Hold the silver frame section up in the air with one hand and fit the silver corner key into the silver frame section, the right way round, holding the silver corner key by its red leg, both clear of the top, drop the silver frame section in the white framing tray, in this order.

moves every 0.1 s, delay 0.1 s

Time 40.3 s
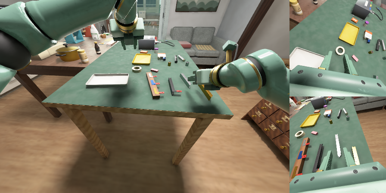C541 R554557345493556582600500509035e613550260 L483532373489571569599499516036e426512303

hold
L500499499501500500500
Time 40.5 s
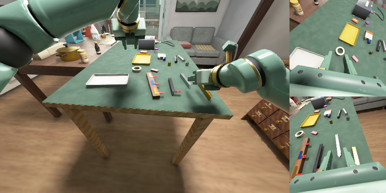C541 R554557345493556582600500509035e613550260 L484532373489571569599500516036e427512303

hold
hold
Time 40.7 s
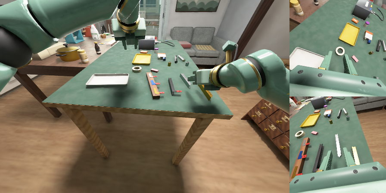C541 R554557345493556582600500509035e613550260 L484532373489571570599500516036e427512303

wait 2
R499499499 L500498498
hold
R499498499
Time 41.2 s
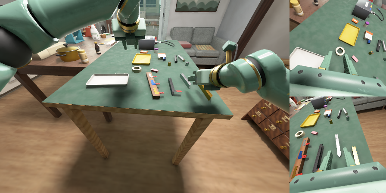C541 R554557345493556582600500509035e613550260 L484532373489571570599500516036e427512303

hold
hold
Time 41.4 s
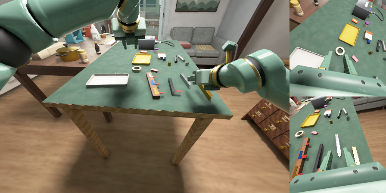C541 R554557345493556582600500509035e613550260 L484532373489571570599500516036e427512303

R500504500
R500509502e501502499
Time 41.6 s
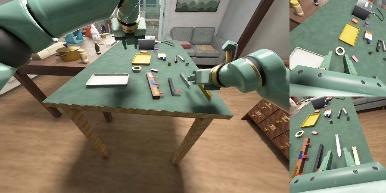C541 R554557345493556582600500509035e613551260 L484532373489571570599500516036e427512303

R500514504500501501500e501500499
R500516506e501500499
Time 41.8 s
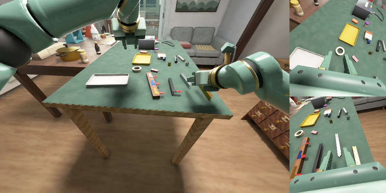C541 R554559346493556582600500509035e613551260 L484532373489571570599500516036e427512303

R500516507e501500499 L499499499
R499514507e500499500
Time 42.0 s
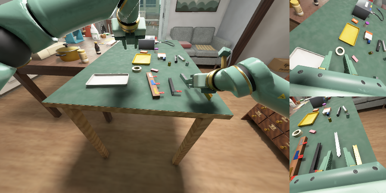C541 R554563347493556582600501508035e613551260 L484532373489571570599500516036e427512303

R499510505e500499501
R499505502
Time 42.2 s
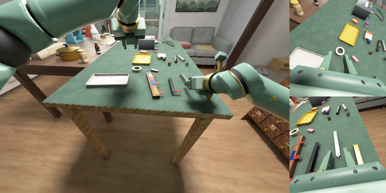C541 R554566349493556582600501508035e613550260 L483532373489571570599500516036e426512303

R500502500
hold
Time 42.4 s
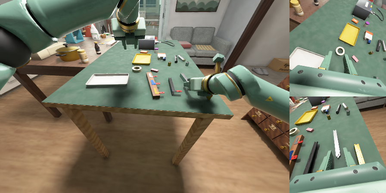C541 R554567349493556582600501508035e613550260 L483532373489571570599500516036e426511303

R500499499500500500465
hold
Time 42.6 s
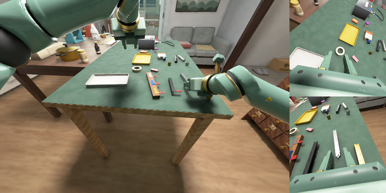C541 R554567349493556583600501508035e613550260 L483531373489571570599500516036e426511303

hold
hold
